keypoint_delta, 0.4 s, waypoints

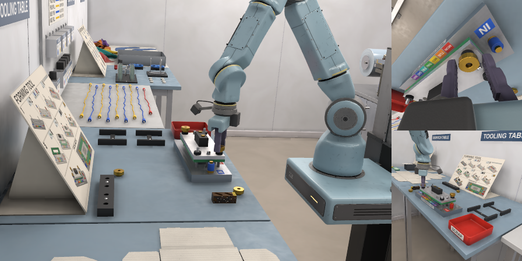R 99 392 1252, 0 100 0, -34 0 -94, 35. Base. Camera 480, 2 27 96, 100 -7 0

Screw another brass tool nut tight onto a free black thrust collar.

R494500500477500503522500497 B500500500
